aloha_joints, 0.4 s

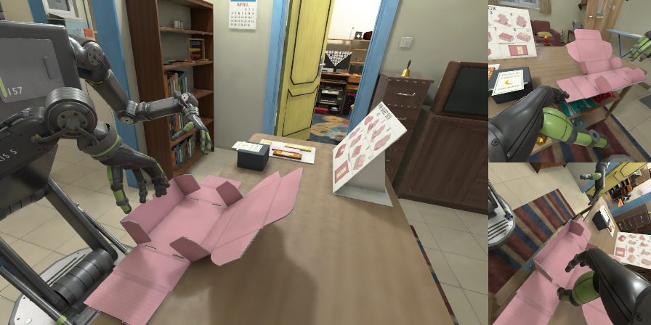R joints 48 29 -41 100 65 -90 -49, 481 -119 916, 25 -19 -95, -2 98 -20, 52, tips 19 21 125, 21 71 126, 4 106 125, -12 107 121, -28 104 102. L joints -11 35 23 107 82 -75 0, 370 308 858, -8 -66 -75, -99 12 -1, 96, tips 56 13 116, 21 -106 124, 4 -106 125, -13 -107 122, -28 -104 102. Torso joints 419. Base. Camera 820 -457 1240, -25 85 -45, 95 31 5
[-0.184, 0.609, 0.396, 1.868, 1.424, -1.314, -0.002, 1.00, 0.056, 0.013, 0.116, 0.021, -0.106, 0.124, 0.004, -0.106, 0.125, -0.013, -0.107, 0.122, -0.028, -0.104, 0.102, 0.839, 0.513, -0.707, 1.738, 1.139, -1.567, -0.862, 0.55, 0.019, 0.021, 0.125, 0.021, 0.071, 0.126, 0.004, 0.106, 0.125, -0.012, 0.107, 0.121, -0.028, 0.104, 0.102, 0.419, 0.000, 0.000, 0.000]

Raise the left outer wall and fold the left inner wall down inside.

[-0.217, 0.451, 0.380, 1.797, 1.317, -1.135, 0.032, 1.00, 0.056, 0.013, 0.116, 0.021, -0.106, 0.124, 0.004, -0.106, 0.125, -0.013, -0.107, 0.121, -0.028, -0.104, 0.102, 0.956, 0.405, -0.754, 1.379, 1.104, -1.475, -1.122, 0.54, 0.019, 0.022, 0.125, 0.021, 0.072, 0.126, 0.004, 0.106, 0.126, -0.012, 0.107, 0.121, -0.028, 0.104, 0.102, 0.419, 0.000, 0.000, 0.000]
